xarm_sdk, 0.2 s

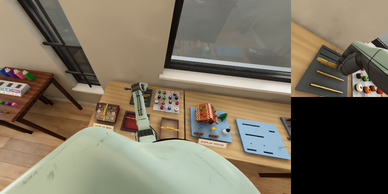R 494 499 68, 1 0 -100, 91 43 1, 0, tips 20 46 148, 23 63 150, 8 53 85, -13 48 75. Base. Head 44 56. Camera 81 49 915, 40 39 -83, 69 -72 0
arm.set_servo_cartesian([494.5, 499.1, 68.3, 179.6, -0.1, 115.2])
arm.set_gripper_position(0)
arm.move_thumb(19.6, 45.9, 148.3)
arm.move_index(23.0, 62.8, 150.3)
arm.move_middle(8.2, 52.6, 84.7)
arm.move_ring(-13.1, 48.4, 75.4)
base.move(0.0, 0.0, 0.0)
head.move(44.0, 56.1)

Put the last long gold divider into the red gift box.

arm.set_servo_cartesian([452.2, 470.9, 72.1, 179.7, -0.1, 115.2])
arm.move_thumb(20.4, 53.8, 146.4)
arm.move_index(24.0, 55.4, 147.7)
arm.move_middle(8.2, 52.5, 80.7)
arm.move_ring(-13.1, 48.3, 73.0)
head.move(43.8, 56.1)
